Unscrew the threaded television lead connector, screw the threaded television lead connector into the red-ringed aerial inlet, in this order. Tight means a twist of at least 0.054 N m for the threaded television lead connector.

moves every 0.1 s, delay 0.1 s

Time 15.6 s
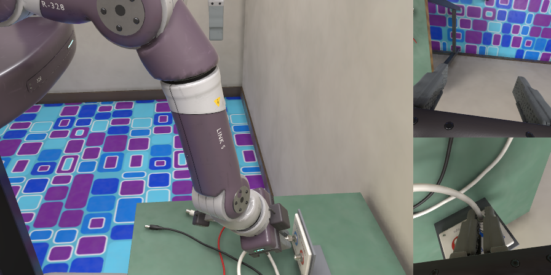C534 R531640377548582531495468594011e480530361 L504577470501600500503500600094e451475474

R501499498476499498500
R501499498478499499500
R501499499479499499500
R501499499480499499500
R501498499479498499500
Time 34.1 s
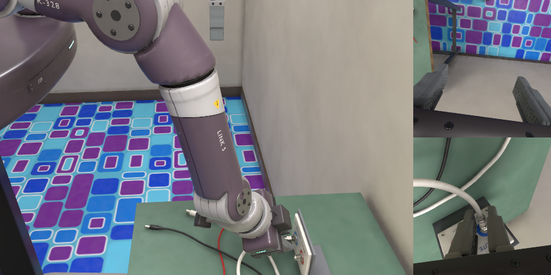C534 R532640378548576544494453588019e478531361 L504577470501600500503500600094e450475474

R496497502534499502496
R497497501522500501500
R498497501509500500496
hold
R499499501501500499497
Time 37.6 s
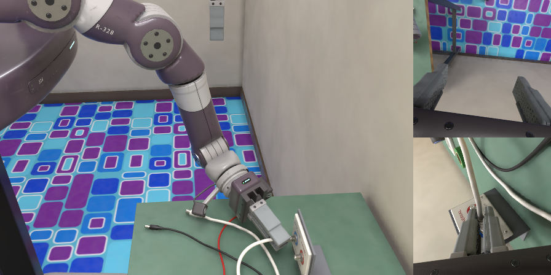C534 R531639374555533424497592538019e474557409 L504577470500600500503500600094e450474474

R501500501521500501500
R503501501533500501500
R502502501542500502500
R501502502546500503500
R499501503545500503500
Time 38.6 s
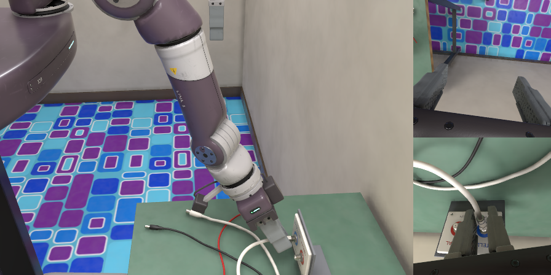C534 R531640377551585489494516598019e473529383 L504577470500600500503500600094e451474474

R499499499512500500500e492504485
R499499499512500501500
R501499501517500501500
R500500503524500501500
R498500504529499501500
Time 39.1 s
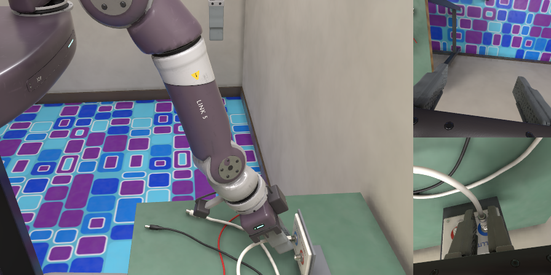C534 R532640377549585516494484599019e476528370 L504577470501600500503500600094e451474474

R497499504534499502500
R497497504541499502500
R496496504541500502500
R496497503534500502500
R498497502523499500496
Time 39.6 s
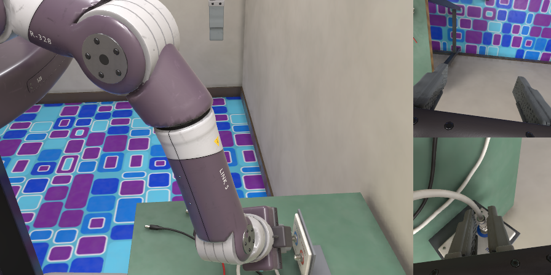C534 R531640378545560566497427569019e476544351 L504577469501600500503500600094e451474474

R499498501511499499500
R499498501503500499496
hold
R499499501500500499497
hold
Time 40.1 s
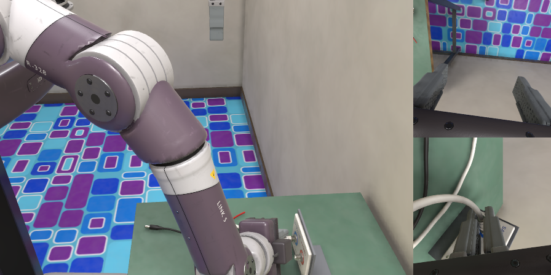C534 R531640378545554571496421562011e475548349 L504577469501600500503500600094e451474474

R499499500496500500500
R500499500488500500500
R500500500479500499500
R501500499472500497500
R502500498468500497500
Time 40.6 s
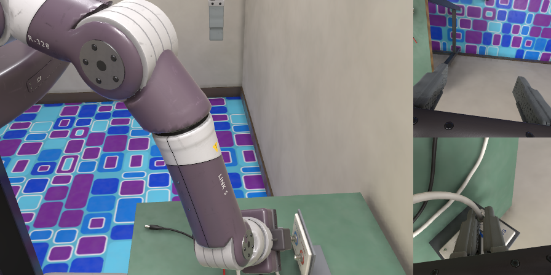C534 R530640378546568557495437578011e476541352 L504577469501600500503500600094e451474474

R502500498466500498500
R502500498468499498500
R502499498473499499500
R502499498477499499500e484500530 Le500500501
R502498498480499498500
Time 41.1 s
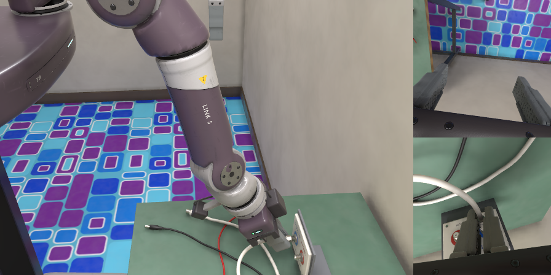C534 R531641377549586511495490599011e476528371 L504577470501600500503500600094e451474474

R501498499484499498500e484507520
R501498500487499499500
R501498500487499499500
R501498500487499499500
R502498499482499498500
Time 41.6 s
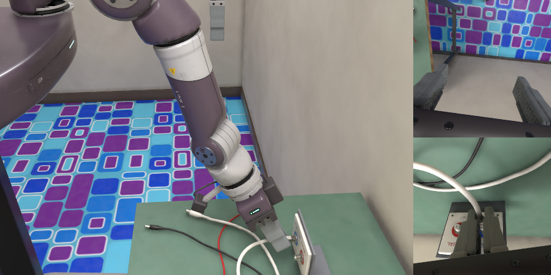C534 R531641376551585486494520598011e472529382 L504577469500600500503500600094e451474474

R502498498474499498500
R501498498468499498500
R501497498466499498500
R501497498466499498500
R501497498466498498500
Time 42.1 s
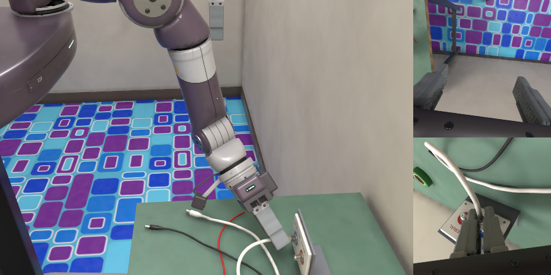C534 R531640375553564444496568574011e477537399 L504577470501600500503500600094e451474474

R499497498470498499500
R497497499476499499500
R496498499484499499500
hold
R496499500
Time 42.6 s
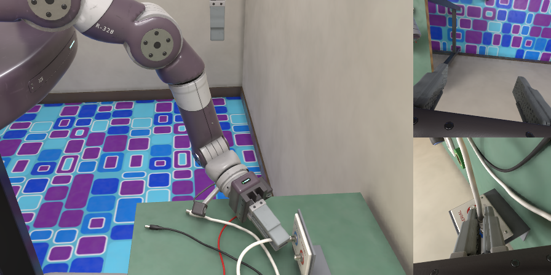C534 R531639374555532423498593537011e474557409 L504577470500600500503500600094e451474474

hold
hold
R498500501510500501508
R500501501522500501500
R502501501534500501500
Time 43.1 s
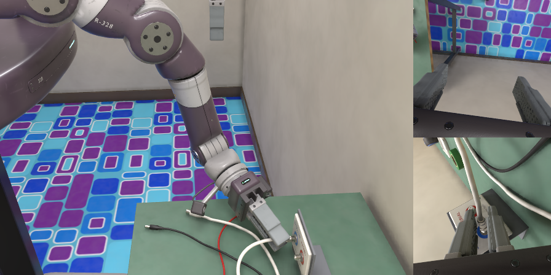C534 R531639375556541427497588547019e475554408 L504577470501600500503500600094e451474474

R502502501542501502500
R501502502546500503500
R499501503544500503500
R497499502532500503500e489481462 Le501500500
R497498500519500502500
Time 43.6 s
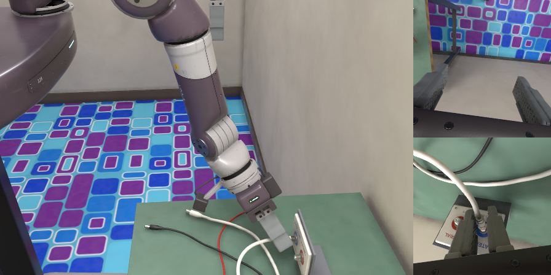C534 R531640376553581474494534594019e476531390 L504577469500600500503500600094e451474474

R499499501513500501500
R500499502512500501500
R500499501511499501500
R500498501511499500500
R499498500511500500500
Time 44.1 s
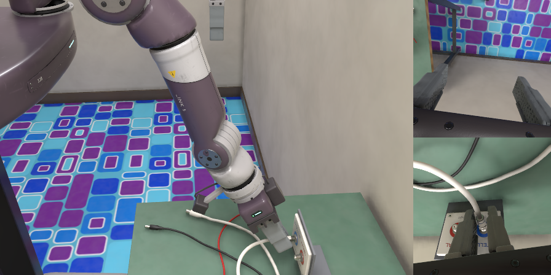C534 R531641377551586494493511599019e470530381 L504577470500600500503500600094e451474474

R499499499510501501500
R500500501513500501500
R499500503520499501500
R498499504527500501500
R497499504531500501500
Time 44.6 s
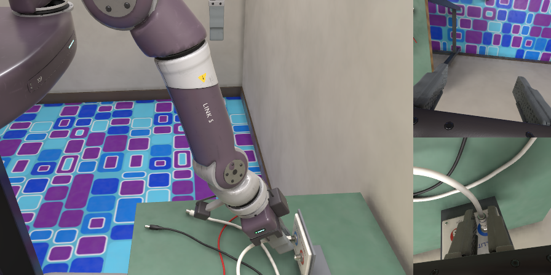C534 R532640377549585518494483598019e475528371 L504577470501600500503500600094e451474474

R497498504538499502500
R497497504542499502500
R495497503537499502500
R496497502528499501496
R498497502516500500500
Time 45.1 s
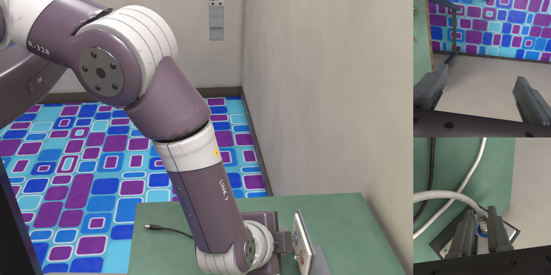C534 R531640378545560566496427568019e476542351 L504577469501600500503500600094e451474474

R499498502506500499496
R500498502501500499500
R500499501500500499497
hold
R500499500498500500500
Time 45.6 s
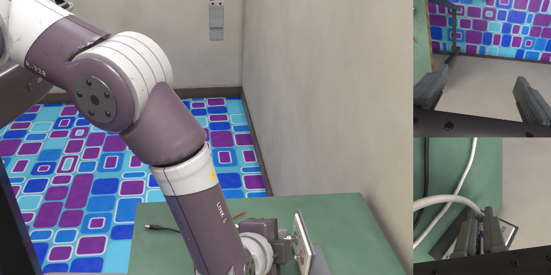C534 R530640378545553572496421561011e475548349 L504577469501600500503500600094e451474474

R500499500491500500500
R500500500483501499500
R501500499474500498500
R502500498468500497500
R502500498466500497500
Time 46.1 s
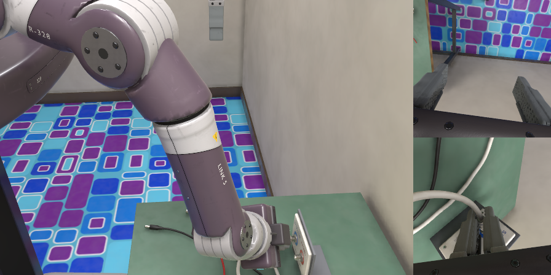C534 R530640378547571552495443582011e477538354 L504577469501600500503500600094e451474474

R502500498467499498500
R502499498472499499500
R502499498476499499500e486497531 Le500499500
R502498498479499498500
R501498498483499498500
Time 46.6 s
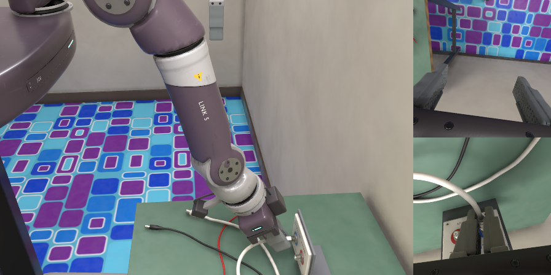C534 R531641377549587507494495600011e475528373 L504577470501600500503500600094e451474474

R501498500486499499500e489505517
R501498500488499499500
R501498500488499499500
R501498500487499499500
R501498499480499498500
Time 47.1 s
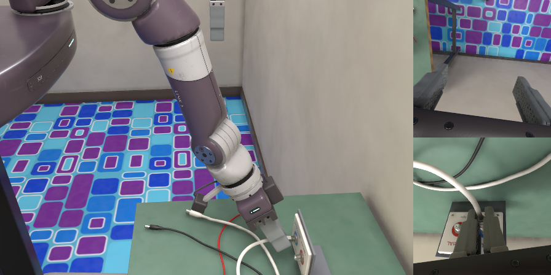C534 R531641376551585484494521598011e472529383 L504577469500600500503500600094e452473474

R501498498471499498500
R501498497467499498500
R500497498466499498500
R500497498466499498500
R500497498467499498500
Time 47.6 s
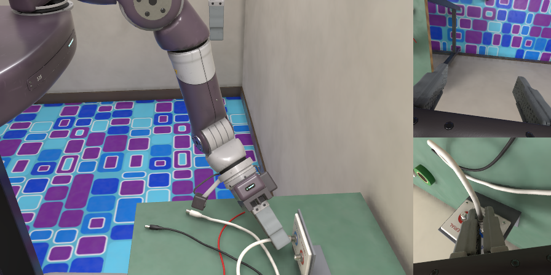C534 R531640375553561442496570571011e477538400 L504577470501600500503500600094e452473474

R498497498472498499500
R496497499478499499500
R496498499487499499500
R496499500495499500500
R496499500
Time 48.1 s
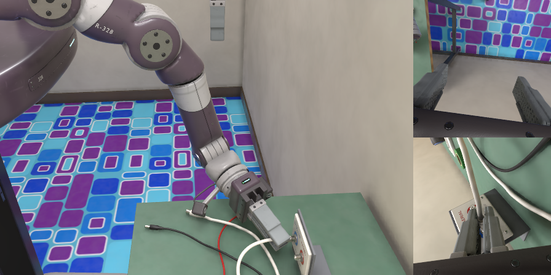C534 R531639374555532423498593537011e474557409 L504577470500600500503500600094e451473474

hold
hold
hold
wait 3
R498500500510500501508 Le498506500
R500501501522500501500e519461493 Le498505500
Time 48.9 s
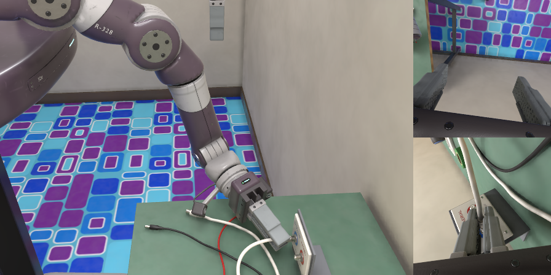C534 R531639374555537425497590543019e474555408 L504577470500600500503500600094e451474474

R501501502534500501500
R501502502542500502500
R501502502546500503500
R499501503546500503500
R497500502538500503500
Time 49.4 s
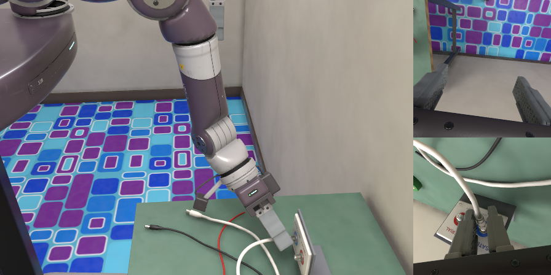C534 R532640376554579470494538592019e480529390 L504577470500600500503500600094e451474474

R496499501529500503500
R498499502525499502500
R499499502524499502500e501498469 Le501500500
R498499501524500502500
R497500502526500502500
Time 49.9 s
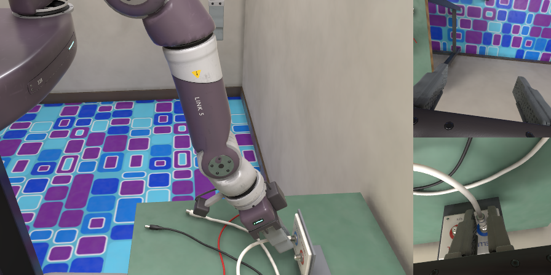C534 R532640377550586506494497600019e478526376 L504577470501600500503500600094e451474474

R497499503527499502500
R497499504531499502500
R497498504538499502500
R496497504541499502500
R495497503535499502500
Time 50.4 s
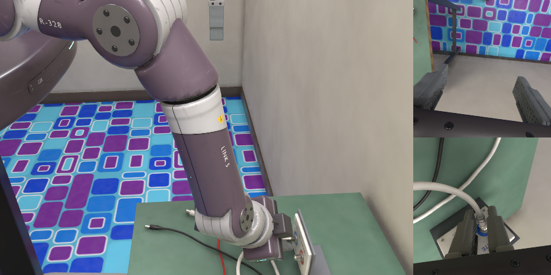C534 R532640378547571553495443582019e479534357 L504577470501600500503500600094e451474474

R495498502524499501496
R496498501512500500500
R498498502504500500496
hold
R499499501500500500497
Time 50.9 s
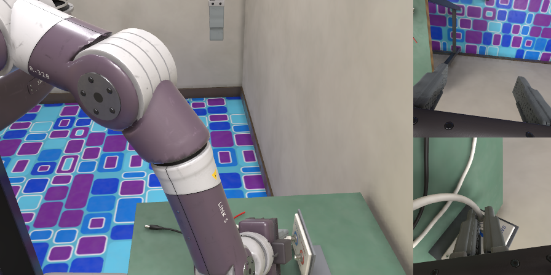C534 R530640378545554571496421562011e476547348 L504577469501600500503500600094e451474474

hold
R499499501497500500500
R499500500489500499500
R500501500480500498500
R501501500472500498500
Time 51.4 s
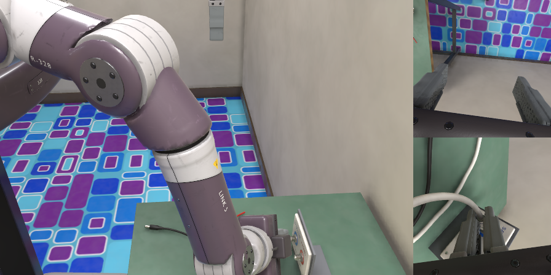C534 R530640378546564562495432573011e477541351 L504577469501600500503500600094e451474474

R501501499468500498500
R502501498466499498500
R502500498468499499500
R502500498472499499500
R502500498476499499500
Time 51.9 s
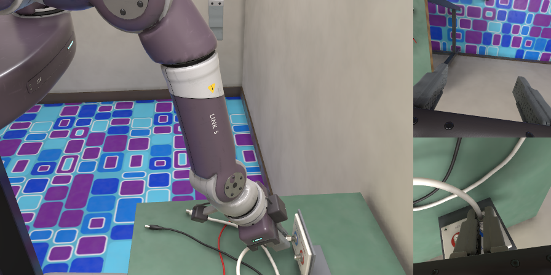C534 R531640377549586515494485599011e479527370 L504577470501600500503500600094e451474474

R501499498478499499500
R501499499479499498500
R501499499480499498500
R501499499478499499500
R501499498473499499500
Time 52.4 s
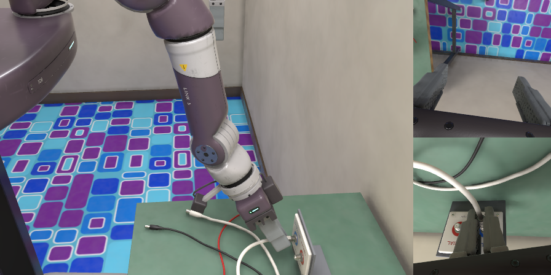C534 R531640376551583479495528596011e479527386 L504577470501600500503500600094e451474474

R501499498468499498500
R501498497466498498500
R501498497466498498500
R500498497467499498500
R499497498469499499500
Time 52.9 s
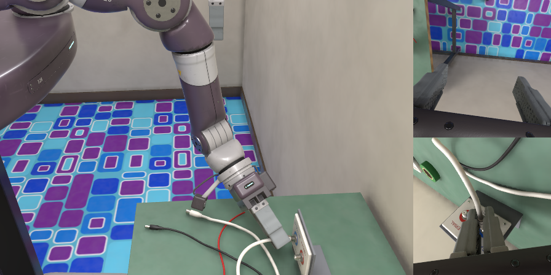C534 R531640375554557438496575566011e480539402 L504577470501600500503500600094e451474474

R497498498475499499500
R496498499483499499500
R496499499491499500500
hold
hold
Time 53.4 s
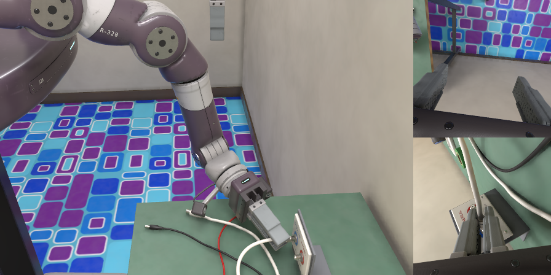C534 R531639374555532423498593537011e476557410 L504577470500600500503500600094e451474474

hold
R498500500511500501508
R500501501523500501500
R502501501534500501500
R502502501542500502500
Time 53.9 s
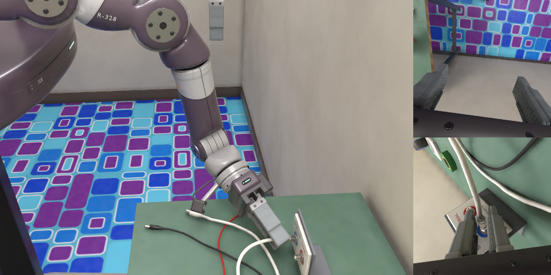C534 R531640375555554436496578562019e479544405 L504577470501600500503500600094e451474474

R501502502546500503500
R499501503545500503500
R497500502537500503500
R497499501528500503500
R499499502524500502500
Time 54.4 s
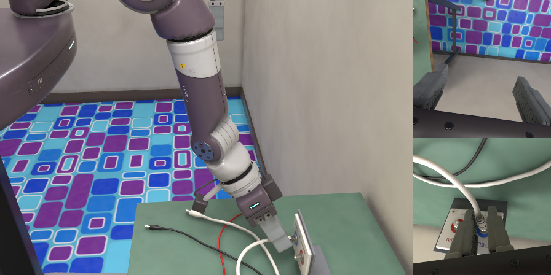C534 R531641376552584484493523597019e479528386 L504577469500600500503500600094e451474474

R499499501522500502500
R499499501523500501500
R499499502525500501500
R498499503527499502500
R498499503530499502500
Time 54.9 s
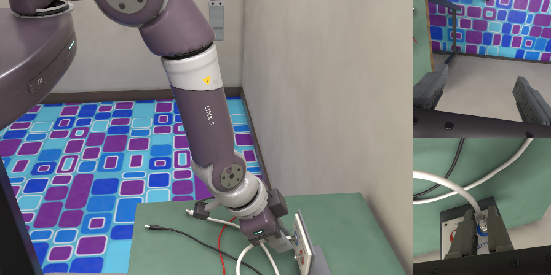C534 R531640377549585520494481598019e478527370 L504577470501600500503500600094e451474474

R497498503538500502500
R497497503542500502500
R495497502537499502500
R496497502527499501496
R497498502514499500500
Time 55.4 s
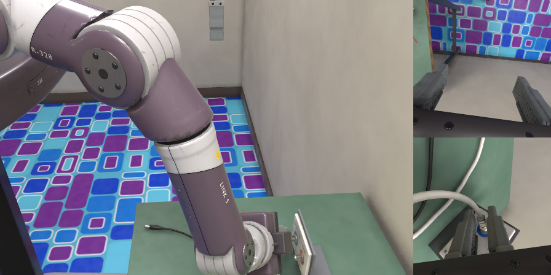C534 R531640378546556569496424565015e476546349 L504577469501600500503500600094e451474474

R498499501505500500496
R499498501501500500500
R499499501500500500497
hold
R499499501498500499500
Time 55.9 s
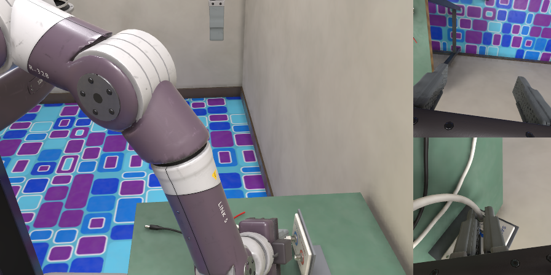C534 R531640378545553571496421561011e475548348 L504577469501600500503500600094e451474474

R499499500490500499500
R499500500482500499500
R500501499474500498500
R501501499468500498500
R501500498466500498500
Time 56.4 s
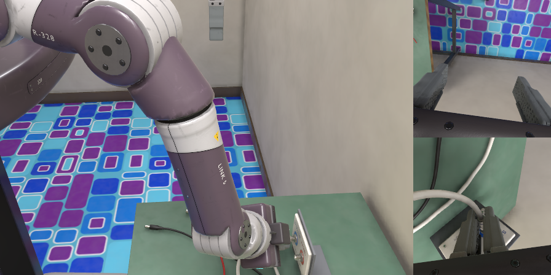C534 R530640378548572551495444583011e478537354 L503577469501600500503500600094e451474474

R501500498468499498500
R501500498472499499500
R501499498476499499500
R501499498478499499500
R501499499479499499500
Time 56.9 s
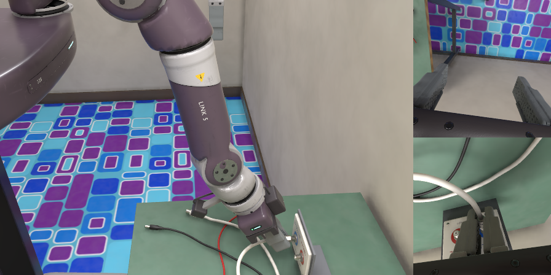C534 R530641377550586506494496600011e478527373 L504577470500600500503500600094e451474474

R501499499481499499500e504501525 Le500499500
R501499499480498499500
R502499499475498498500
R502498498470499498500
R501498498467499498500
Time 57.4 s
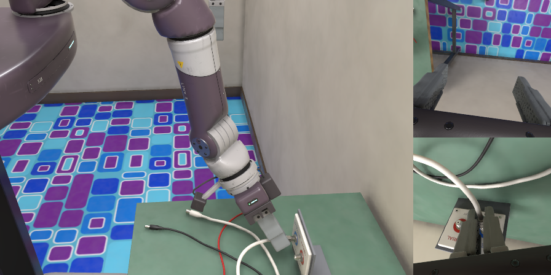C534 R531640376552580469494540592011e479528388 L504577470501600500503500600094e451474474

R501498498466499498500
R501497498466499498500
R500497498467498498500
R498497498473498499500
R497498499479499499500
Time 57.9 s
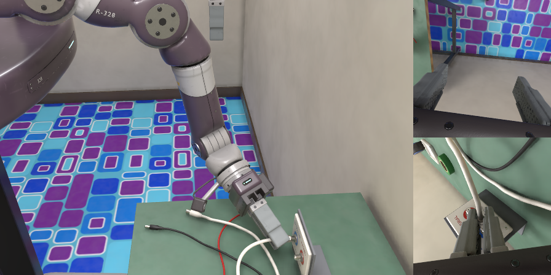C534 R531639374554544429497586551011e478548407 L504577470501600500503500600094e451474474

R496498499488499499500
R496499500
hold
R496499500500500500500
hold
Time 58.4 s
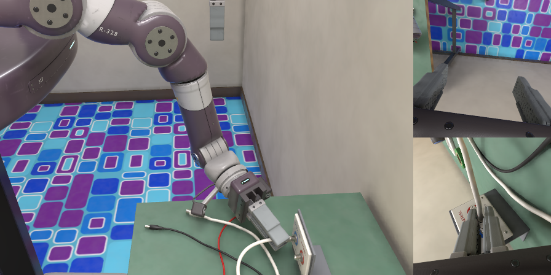C534 R531639374556532423497593537011e476556410 L504577469500600500503500600094e451474474

hold
R498500500511500501508
R500501501522500501500
R502502501533500501500
R502502501542500502500
